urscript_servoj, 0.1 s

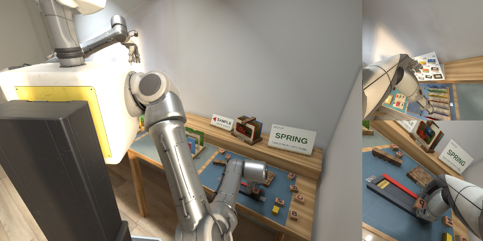R joints -46 24 24 121 31 -46 13, 198 -598 34, 4 0 -100, 88 -48 4, 27, tips 15 27 134, 26 70 135, 7 70 135, -11 46 60. L joints 85 39 -51 103 60 -102 72, 688 57 523, 0 0 -100, -100 0 0, 104, tips 9 10 133, 25 -112 135, 6 -113 135, -11 -113 131. Torso joints 841. Base. Camera -435 -365 701, 88 11 -45, 11 -99 -3
servoj([-0.8005, 0.4120, 0.4148, 2.1141, 0.5407, -0.8084, 0.2302]) # right
rq_move(190) # right
set_thumb([0.015, 0.027, 0.134]) # right
set_index([0.026, 0.070, 0.135]) # right
set_middle([0.007, 0.070, 0.135]) # right
set_ring([-0.011, 0.046, 0.060]) # right
servoj([1.4838, 0.6886, -0.8866, 1.8021, 1.0425, -1.7744, 1.2482]) # left
rq_move(0) # left
set_thumb([0.009, 0.010, 0.133]) # left
set_index([0.025, -0.112, 0.135]) # left
set_middle([0.006, -0.113, 0.135]) # left
set_ring([-0.011, -0.113, 0.131]) # left
set_torso([0.841])
set_base([0.000, 0.000, 0.0000])

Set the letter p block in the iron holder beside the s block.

servoj([-0.7993, 0.4096, 0.4130, 2.1088, 0.5399, -0.8029, 0.2267]) # right
rq_move(188) # right
set_thumb([0.015, 0.026, 0.134]) # right
set_index([0.026, 0.071, 0.135]) # right
set_middle([0.007, 0.071, 0.135]) # right
set_ring([-0.011, 0.046, 0.061]) # right
servoj([1.4850, 0.6877, -0.8868, 1.8009, 1.0427, -1.7749, 1.2481]) # left
set_base([0.000, 0.000, 0.0004])
